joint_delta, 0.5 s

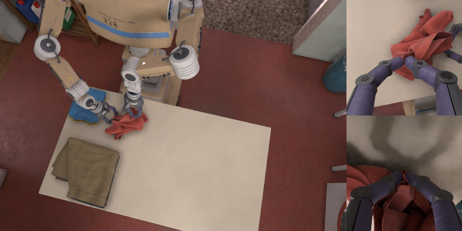R joints 86 -1 -126 61 -33 20 -17, 451 -11 27, 0 39 -92, -100 0 0, 1, tips 0 -10 147, 0 8 148. L joints 108 12 -112 105 -65 -9 -99, 447 113 171, 36 -7 -93, -17 -98 0, 0, tips 0 9 146, 0 -8 147. Torso joints 555. Base. Camera 710 370 1263, -27 -6 -96, -24 97 0

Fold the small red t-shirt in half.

R517504502519485495507499t500535479i500453464 L500501500500500501498500t500483492i500523488 B500500500
